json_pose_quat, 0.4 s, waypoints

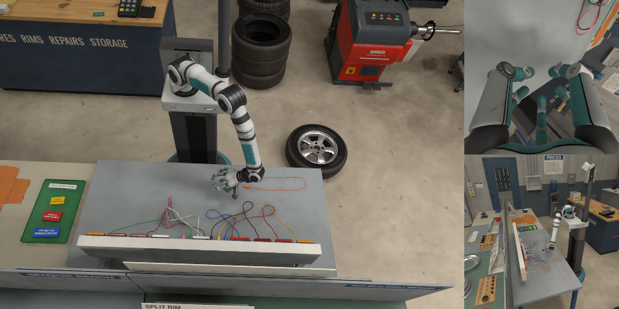R 418 185 931, -13 -75 -64, -67 -41 62, 49, tips 0 -33 146, 31 -10 146, 19 26 147, -19 26 146, -31 -10 147. Base. Camera 1196 237 2393, -55 1 -84, -4 100 4
{"arm": {"position": [0.418, 0.185, 0.931], "rotation": [0.412, 0.835, -0.352, 0.095], "gripper": 0.049, "thumb": [0.000, -0.033, 0.146], "index": [0.031, -0.010, 0.146], "middle": [0.019, 0.026, 0.147], "ring": [-0.019, 0.026, 0.146], "little": [-0.031, -0.010, 0.147]}, "base": [0.000, 0.000, 0.000]}

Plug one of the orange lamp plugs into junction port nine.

{"arm": {"position": [0.417, 0.189, 0.930], "rotation": [0.413, 0.835, -0.351, 0.096], "index": [0.030, -0.011, 0.147], "middle": [0.020, 0.026, 0.147], "little": [-0.031, -0.008, 0.147]}, "base": [-0.009, 0.065, -0.001]}
